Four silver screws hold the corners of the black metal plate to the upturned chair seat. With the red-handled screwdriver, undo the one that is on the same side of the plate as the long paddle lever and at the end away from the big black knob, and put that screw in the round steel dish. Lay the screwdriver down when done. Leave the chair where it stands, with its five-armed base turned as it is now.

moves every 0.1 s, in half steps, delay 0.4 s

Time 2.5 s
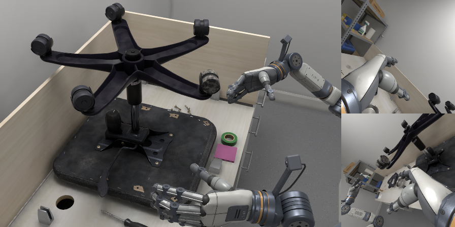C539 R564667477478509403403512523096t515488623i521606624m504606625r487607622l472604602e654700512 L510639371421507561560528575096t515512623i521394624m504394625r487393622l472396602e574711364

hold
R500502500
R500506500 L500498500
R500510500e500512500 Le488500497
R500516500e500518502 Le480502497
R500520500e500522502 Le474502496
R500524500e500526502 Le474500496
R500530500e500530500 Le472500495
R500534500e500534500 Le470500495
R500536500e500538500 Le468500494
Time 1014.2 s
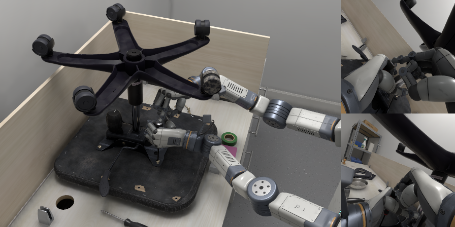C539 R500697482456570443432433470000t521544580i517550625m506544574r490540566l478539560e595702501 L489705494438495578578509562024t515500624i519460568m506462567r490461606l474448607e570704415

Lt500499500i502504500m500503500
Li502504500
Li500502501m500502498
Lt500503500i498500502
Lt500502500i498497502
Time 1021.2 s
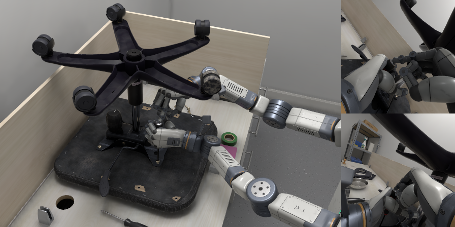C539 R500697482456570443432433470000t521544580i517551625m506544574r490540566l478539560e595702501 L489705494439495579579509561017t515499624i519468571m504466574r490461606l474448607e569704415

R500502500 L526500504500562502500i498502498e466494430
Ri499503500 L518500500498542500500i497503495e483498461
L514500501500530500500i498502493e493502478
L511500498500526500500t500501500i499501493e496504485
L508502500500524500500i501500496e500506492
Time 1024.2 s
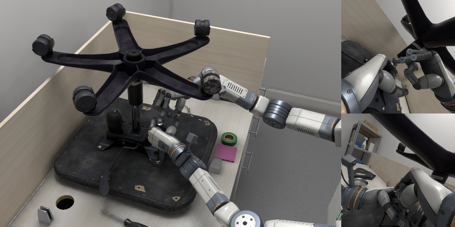C539 R500697482456570443432433470000t521544580i517551625m506544574r490540566l478539560e595702501 L499705497499494600600509501023t515500624i520461571m506463568r490461606l474448607e556708391

L477504494500442498500
L481504493500452500500i500500498m499498497
Ri499503500 L487502495500466500500t500502500
Ri499503500 L497502497i500500497m498498497
L499502498502496500500t500499500m499498497
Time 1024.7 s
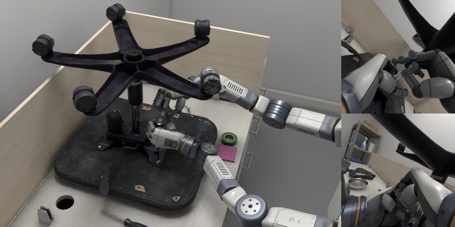C539 R500697482456570443432433470000t521544580i517550625m506544574r490540566l478539560e595702501 L492705496455495589589509545023t515500624i520461570m506463567r490461606l474448607e561706403

hold
Ri499504500
Lt500503500i500501501m501499500
Ri499505501 Lt499502500i500502503m500500506
Lt499500500m500499507
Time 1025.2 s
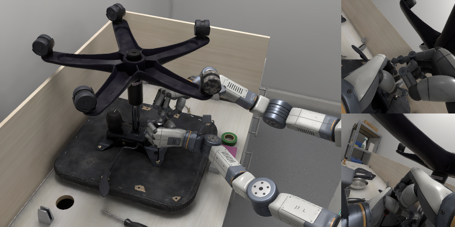C539 R500697482456570443432433470000t521544580i517549625m506544574r490540566l478539560e595702501 L489705494438495579578509562023t515501625i520461569m505463567r490461606l474448607e570704415

Lt500498500i500501504m499499508
Li500501503m500501504
L501500502t500502500i500502502m500503502
Lt500502500m501502499
Lt500500499
Lt500498500
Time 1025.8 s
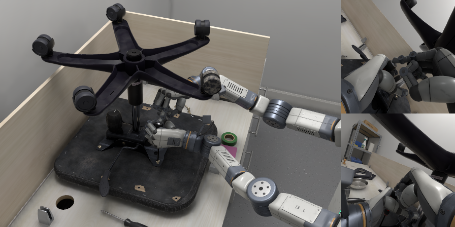C539 R500697482456570443432433470000t521544580i517550625m506544574r490540566l478539560e595702501 L489705494438495579578509562022t515500625i520463573m504463575r490461606l474448607e570704415

Lm500500499
Lt500501500i500501500
Ri499505501 Lt500501500
Lt501500500
Lt500499500
L503500503500510500500
L509498506500528500500
L513498505500544500500t500501500e448512419
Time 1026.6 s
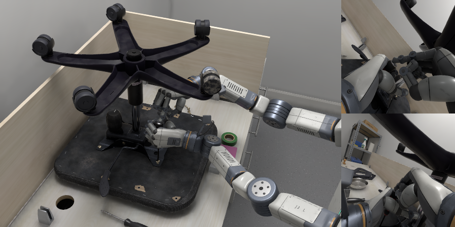C539 R500697482456570443432433470000t521544580i517550625m506544574r490540566l478539560e595702501 L489705494439495579578509562020t515501624i520466574m505465574r490461606l474448607e570704415

L523498506500560500500t500501500e446504409
Ri499503500 L528500505500568500500t500499500i500499500e457500413
L522500501500554500500t500499500e474500444
Ri499503500 L516500502500536500500i500499499e491502471
Ri499503500 L512500501500528500500e496506485
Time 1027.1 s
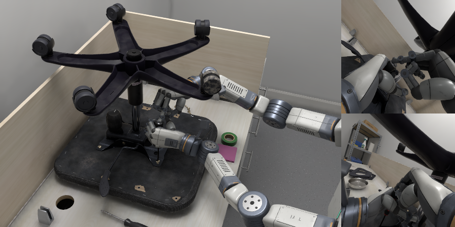C539 R500697482456570443432433470000t521544580i517551625m506544574r490540566l478539560e595702501 L493705496459495591591509541019t515500625i520466574m505465574r490461606l474448607e563706405

L511502498500526500500t500501500i500501499e497504487
L506504499500518500500i500502500e497500495
L502504500500508500500t500500499
L500500500t500499500i500502502
hold
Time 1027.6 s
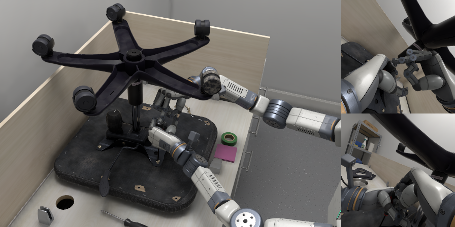C539 R500697482456570443432433470000t521544580i517550625m506544574r490540566l478539560e595702501 L500705497502495600600509499019t515500625i520465573m505465574r490461606l474448607e556707391

Lt500500501i501499499m500499498
Lt500501500i500498497m500500494
Lt500500499
Ri499503500 Lt500500499m500499495
Li500499499m500498497
Lm500497497
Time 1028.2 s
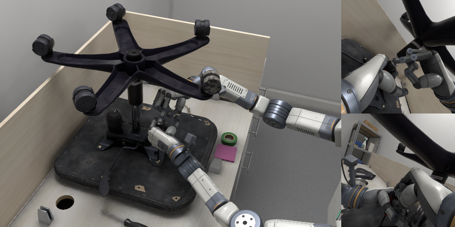C539 R500697482456570443432433470000t521544580i517550625m506544574r490540566l478539560e595702501 L500705497505495600599509495018t515500625i520467575m505465574r490461606l474448607e556707391

Lt500499501
Lm501497498
Lm501497498
hold
Lm500497498
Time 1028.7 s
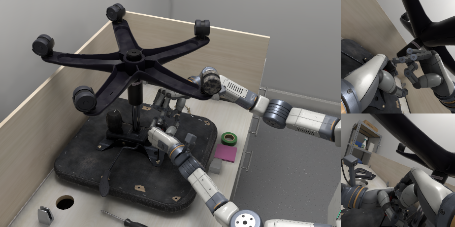C539 R500697482456570443432433470000t521544580i517551625m506544574r490540566l478539560e595702501 L500705497505494600599509495021t515500624i520465572m505463566r490461606l474448607e556707391

Lt500501499m499497498
Lt500502499
Lt500501499m499497498
L496500499500494500500m499497498
L492500500500482500500t500499500
Ri500501500 L490500500500474502500
L488502499500470502500m500497499
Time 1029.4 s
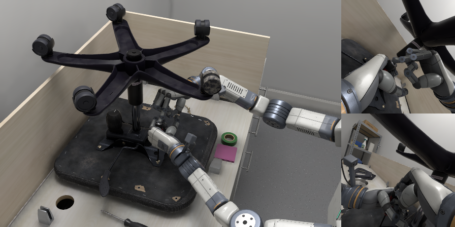C539 R500697482456570443432433470000t521544580i517551625m506544574r490540566l478539560e595702501 L500705497505494600599509495021t515500624i520465572m505462565r490461606l474448607e556707391

L480502499500454500500m501497499
L472502497500434500500m502497499
L475504494498436500500
L479504493498448500500
Ri499502500 L483502492500458500500m500497499
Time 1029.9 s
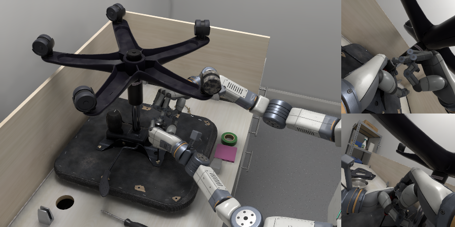C539 R500697482456570443432433470000t521544580i517551625m506544574r490540566l478539560e595702501 L498705497488494599599509513021t515499624i520465572m505462565r490461606l474448607e557706394

L493500496500476500500m498497499
hold
Lm497497499
Ri499503500 L498502500
hold
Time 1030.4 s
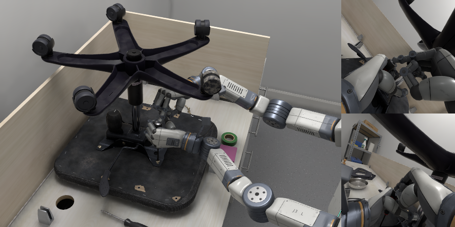C539 R500697482456570443432433470000t521544580i517550625m506544574r490540566l478539560e595702501 L490705495441495581580509559021t515500624i520464572m507461565r490461606l474448607e568704413

Ri499503500
Ri499504500 Li500502503m500501505
Lm501500507
Li500501503m501499507
Li500501502m501499507
Li500500501m500500505
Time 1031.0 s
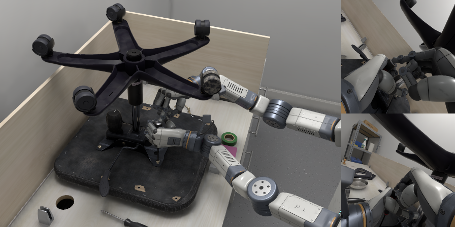C539 R500697482456570443432433470000t521544580i517550625m506544574r490540566l478539560e595702501 L489705494439495579578509562021t515500624i520465573m504461566r490461606l474448607e570704415

Li500499499m500503502
Li499498497m499504500
Li499498497m499503498
Ri499504500 Li499499496
Li500500498
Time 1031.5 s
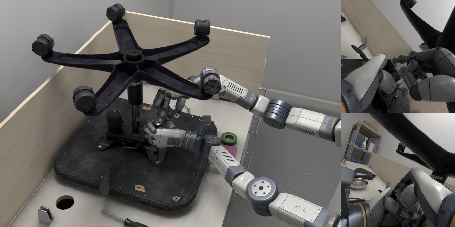C539 R500697482456570443432433470000t521544580i517550625m506544574r490540566l478539560e595702501 L489706494439495579578509561020t515499624i520466576m505461576r490461606l474448607e570704415

Li501501499
Ri499504501 Li502502503
Ri499505501 Li502502503
Ri499506501 L502500500500502500500i502501504
Ri499505501 L507498504500518500500i501501503
L513498507502536500500i499500502
L519498507502552500500i498499500
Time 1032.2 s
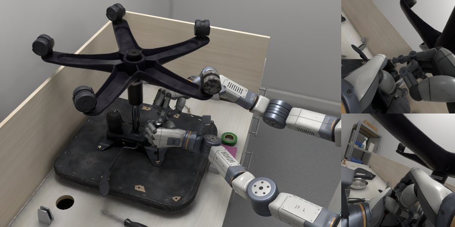C539 R500697482456570443432433470000t521544580i517550625m506544574r490540566l478539560e595702501 L489706494439495579579509561019t515499624i520466573m504465574r490461606l474448607e570704415

L521498507500550502500i498498497e460502428
Ri499504500 L512500503500528500500i498498497
L503500503500508500500i498499496
Li498500496
L500500500i500501497
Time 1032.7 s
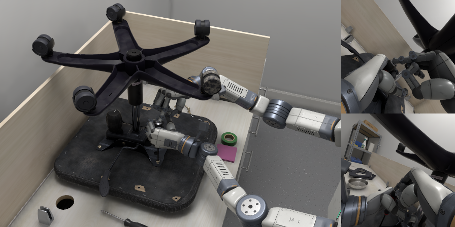C539 R500697482456570443432433470000t521544580i517551625m506544574r490540566l478539560e595702501 L494705496467494594594509533019t515499624i520465576m504465574r490461606l474448607e559707399

Li502502499
Ri499504501 Li502503502
L502500500500504500500i502502503
L508500502500518500500i502501505
Ri499503500 L512500503500526502500i502499505
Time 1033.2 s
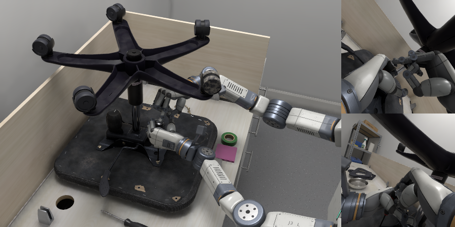C539 R500697482456570443432433470000t521544580i517550625m506544574r490540566l478539560e595702501 L495705496471494596595509529019t515499624i519466571m504465574r490461606l474448607e559706398

Ri499502500 L512500501500528500500i500497504
L510500500500528500500i499496500
Ri499503500 L511500498500528500500i498498498e494500482
L511502498500526500500i498499495e495500486
L506502499498516500500i499501496
L500502500498506500500i499503495
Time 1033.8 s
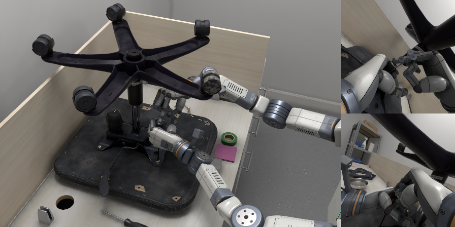C539 R500697482456570443432433470000t521544580i517550625m506544574r490540566l478539560e595702501 L497705497487494599599509513019t515499624i522466578m504465574r490461606l474448607e557707394

L500500500i500504497
Li501505498
Li502504501
Li502501503
Ri499505501 Li501496500m502499496
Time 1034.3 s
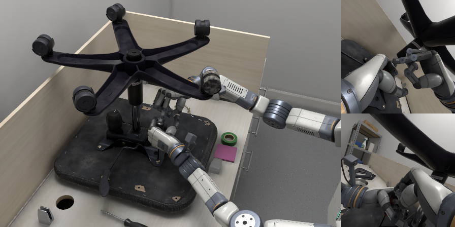C539 R500697482456570443432433470000t521544580i517550625m506544574r490540566l478539560e595702501 L500705497505495600599509495019t515499624i519464573m504465574r490461606l474448607e556707391

Li499495501m502500494
Lm501499495
Li499498501m501499494
Li500498500m501499494
Li500498500m501500493
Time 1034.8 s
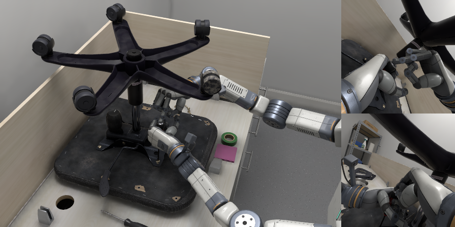C539 R500697482456570443432433470000t521544580i517550625m506544574r490540566l478539560e595702501 L500705497505495600599509495019t515499624i521467573m505464572r490461606l474448607e556707391

Li500498501m500499494
hold
Li500499500m499498497
Lm499497499
Lm499496500
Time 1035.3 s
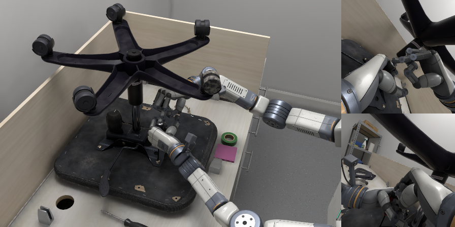C539 R500697482457570443432433470000t521544580i517551625m506544574r490540566l478539560e595702501 L500705497505495600599509495020t515499624i520463574m506465567r490461606l474448607e556707391

Lm500495501
hold
hold
Lm501498496
Lm501500493
L496500501502490500500t500501500
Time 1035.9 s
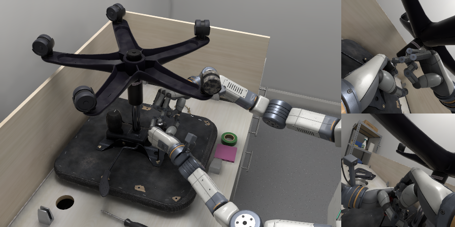C539 R500697482456570443432433470000t521544580i517551625m506544574r490540566l478539560e595702501 L500705497505495600599509495022t515499624i520461574m505463568r490461606l474448607e556707391

Ri499502500 L491498502502478500500m501500493e506504510
L487500501500474500500t500500501m500500493e507502514
L485502501500466500500
L478502499498446500500t500499500m499498495
Ri499503500 L472502495498432500500m499497498
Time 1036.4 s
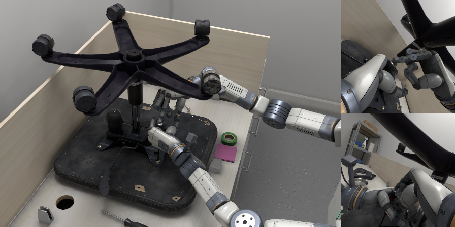C539 R500697482456570443432433470000t521544580i517551625m506544574r490540566l478539560e595702501 L499705497497494600600509503023t515500624i520461574m506463567r490461606l474448607e556707392

L475504492498438500500t500503499m499495501
L482504491500450500500t500502500m499495502
L487504493500462500500t501500500m500495502
L495502497500480500500t500498500m500495501
L498502500m501497499
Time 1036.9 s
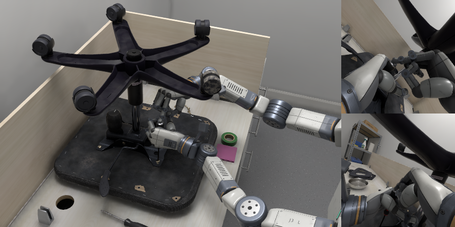C539 R500697482456570443432433470000t521544580i517550625m506544574r490540566l478539560e595702501 L492705496457494590590510543021t515499624i520461574m505465565r490461606l474448607e561707402

Lt499502500m501499496
Lt500501500m501500493
Li500504500m500502502
Lt500499500m500501505
Lt500499500m499499507
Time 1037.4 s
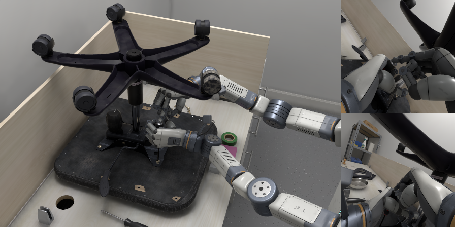C539 R500697482456570443432433470000t521544580i517550625m506544574r490540566l478539560e595702501 L489705494438495578578510562023t515499624i520461574m505460570r490461606l474448607e570704416

Lt500502500m499498508
Lt500501500i500501500m500501503
Lt500499500m500503499
Lt500498500
Ri499504501 Lm500502498
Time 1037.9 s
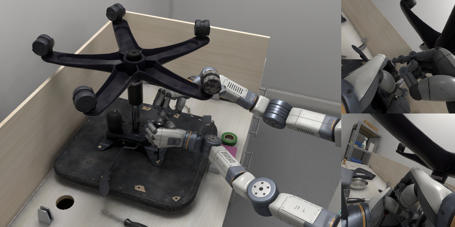C539 R500697482456570443432433470000t521544580i517550625m506544574r490540566l478539560e595702501 L489705494438495579578510562022t515500624i520465574m505461575r490461606l474448607e570704416

Lt500501500
Lt500501500
Ri499503500 Lt501500500
Lt500499500
hold
L501500502500508500500
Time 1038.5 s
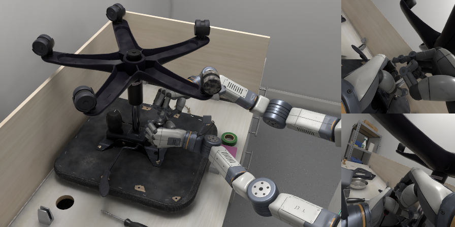C539 R500697482456570443432433470000t521544580i517550625m506544574r490540566l478539560e595702501 L489705494439495579578510562020t515500624i520466574m505465574r490461606l474448607e570704415

L507498506500526500500t500501500
L515498506500542500500t500501500e447514421
Ri500502500 L523498506500560500500t500501500e445506406
L527500507500568500500t500499500e457500415
L522502503500554500500t500499500
L515502499500536500500
Ri499503500 L511500498500528500500t500501500
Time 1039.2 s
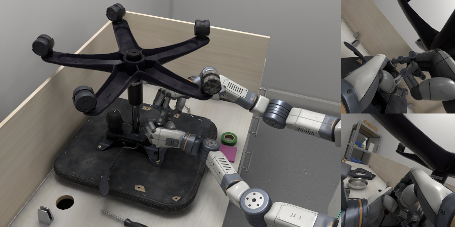C539 R500697482456570443432433470000t521544580i517550625m506544574r490540566l478539560e595702501 L492705496453495588588510547020t515500624i520466574m505465574r490461606l474448607e563707406

L509498498500526500500t500501500
L506502499500520500500t500501500
L502504499498510500500t500499500
Ri499504500 Le497496497
hold
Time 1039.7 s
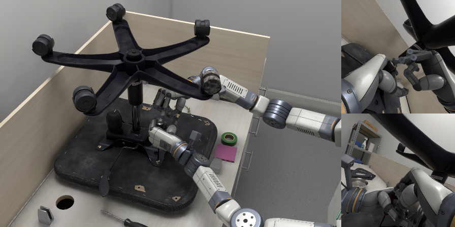C539 R500697482456570443432433470000t521544580i517550625m506544574r490540566l478539560e595702501 L499705497496494600599510505019t515500624i520466574m505465574r490461606l474448607e557708392

Lt500501500
Lt500501500
Li500499497m500500494
hold
Lt500499500i500498497m500499495
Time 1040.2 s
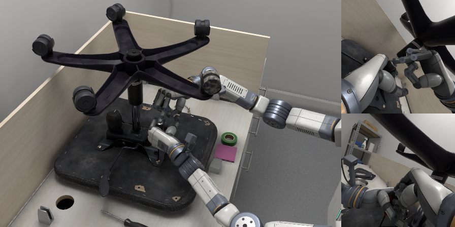C539 R500697482456570443432433470000t521544580i517550625m506544574r490540566l478539560e595702501 L500705497505495600599509495019t515500625i520466574m505465574r490461606l474448607e557709391

Lt500499500i500498497m500498497
Lt500501500i500498497m500498497
Lt500501500i500498497m500498497
Lt500500499i500498497m500498497
Lt500499500i500498497m501498497
Li500498497m501497498
Li500498496
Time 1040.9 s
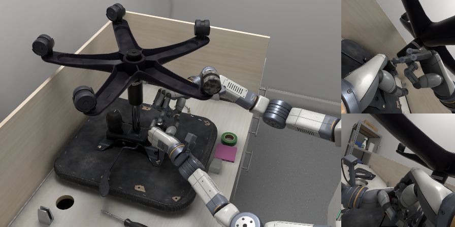C539 R500697482456570443432433470000t521544580i517551625m506544574r490540566l478539560e595702501 L500705497505495600599509495023t515500624i520462568m505462566r490461606l474448607e557709391

Lt500501500m500497498
Lt500500499
Ri500501500 Li500498497m498497499
L498498500502498500500
L494498501502486500500
L492500500500478500500
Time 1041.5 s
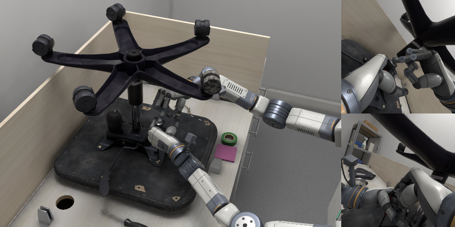C539 R500697482456570443432433470000t521544580i517551626m506544574r490540566l478539560e595702501 L500705497505495600599509496024t515500624i520460565m506461565r490461606l474448607e557709391

L490502500498474501500
Ri500501500 L484500500500462502500
L474502498500440500500
L472502495500434500500
Ri499501500 L479502493500444500500
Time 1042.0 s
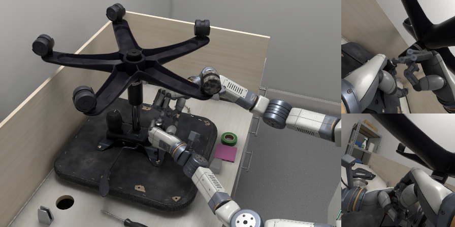C539 R500697482456570443432433470000t521544580i517551625m506544574r490540566l478539560e595702501 L498705497493495600599509507024t515499624i520460565m504461565r490461606l474448607e557708392

L483502492500454500500
L489502493500468500500
hold
L498502500
Ri499503500
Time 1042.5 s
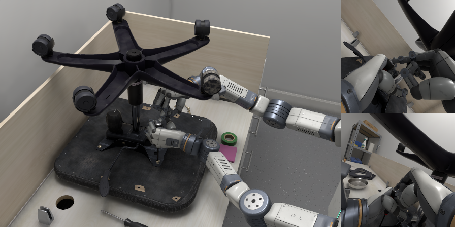C539 R500697482456570443432433470000t521544580i517550625m506544574r490540566l478539560e595702501 L491705495447495584584509554024t515499624i520460564m504461565r490461606l474448607e564707407

Ri499503500
Ri499504500 Lt500500501i500501502m500501503
Li500502503m500500506
Li500502503m500499507
Ri499504500 Lt500502500i500502504m501499508
Lt500501500m501500506
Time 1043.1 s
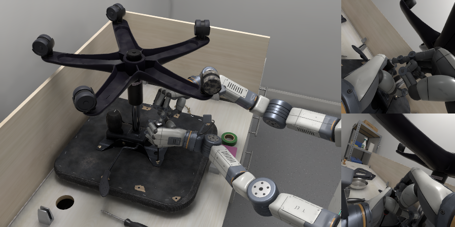C539 R500697482456570443432433470000t521544580i517549625m506544574r490540566l478539560e595702501 L489705494438495578578509562024t515500624i520460564m504461565r490461606l474448607e570704415

Ri499504501 Li500502503m500502503
Ri499505501 Lt500499500i499502502m500504500
Lt500502499i499503501m499504498
Ri499505501 Lt500501499i499503500
Lt500499500i499503501
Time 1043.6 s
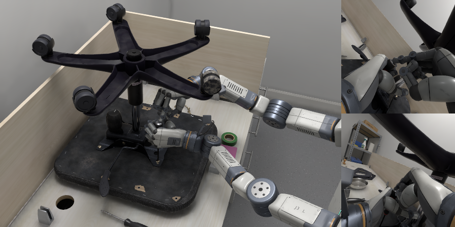C539 R500697482456570443432433470000t521544580i517550625m506544574r490540566l478539560e595702501 L489705494439495579578509562024t515501625i520463570m505461575r490461606l474448607e570704415

Li500503501
Lt500500501i500502503
Lt500501500i501500503
Lt500500499i501498502
L503500503500512500500t500499500i501496500
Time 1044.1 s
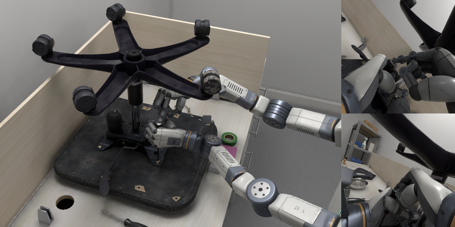C539 R500697482456570443432433470000t521544580i517550625m506544574r490540566l478539560e595702501 L489705494439495579578509561020t515501624i519467572m504465574r490461606l474448607e570704415

L511498507500530500500e456512438
L517498506500548500500i500498498e445510414
L525498508500566502500i499499496e449504407
L527500507500566502500i498501495
Ri499503500 L520500501500550500500i498503496
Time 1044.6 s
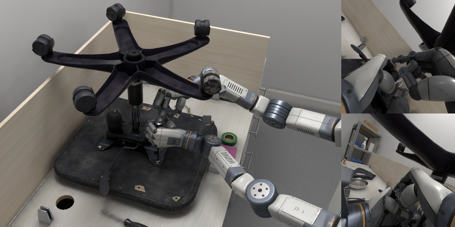C539 R500697482456570443432433470000t521544580i517551625m506544574r490540566l478539560e595702501 L490705495444495583582509556019t515500624i520465575m504465574r490461606l474448607e565706409

L516500502500534500500i498505498
L512502501500528500500i500504499e494502484
L508502500500522500500i501503502e497500489
Ri499505501 L504502499500512500500i503500505
Lt500501500i503497507
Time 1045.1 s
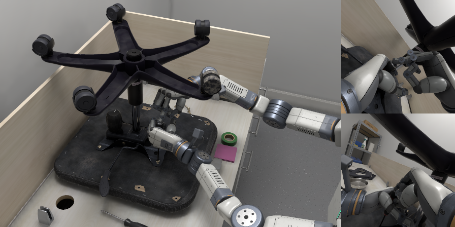C539 R500697482456570443432433470000t521544580i517550625m506544574r490540566l478539560e595702501 L498705497491494599599510510019t515500625i518466571m504465574r490461606l474448607e557707393

Li502496504
Ri499505501 L500500500500500500500t500500499i501495502
Lt500499500i499496500
Li498499499m501499499
Li498501493m501499495
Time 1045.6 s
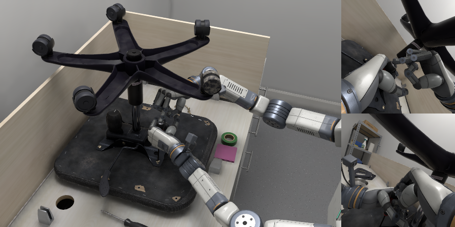C539 R500697482456570443432433470000t521544580i517550625m506544574r490540566l478539560e595702501 L500705497504494600599510497019t515500625i521467576m504465574r490461606l474448607e556707391

Li497501493m501499495
Lt500501499i498501492m500499495
Lt500501500i499501493m501499495
Ri499503500 Li501501494m501499495
Lt500502500i501500495
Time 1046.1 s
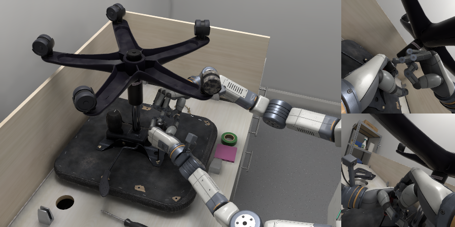C539 R500697482456570443432433470000t521544580i517551625m506544574r490540566l478539560e595702501 L500705496504494600599509497020t515500625i519464573m505465571r490461606l474448607e556707391

Lm501498497
Ri499502500 Lt500499500m500497499
Lm500496500
Lm499495501
Ri499501500
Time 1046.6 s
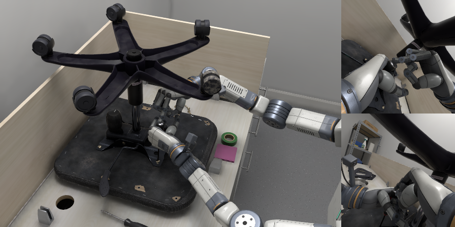C539 R500697482456570443432433470000t521544580i517551625m506544574r490540566l478539560e595702501 L500705497504494600599509497020t515501625i519465567m506465566r490461606l474448607e556707391

hold
hold
L496500501500492500500
L489500502500480500500
R500502502 L487502501500472500500
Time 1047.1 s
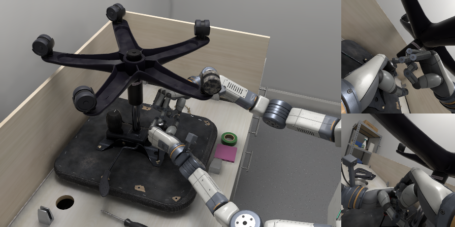C539 R500697482456570443432433470000t521544580i517550625m506544574r490540566l478539560e595702501 L500705497504494600599510497021t515500625i519465566m505461569r490461606l474448607e556707391

L482502500500458500500
L474502498500440498500
L472504495499432498500
L477504492498442500500
L481504493500452500500
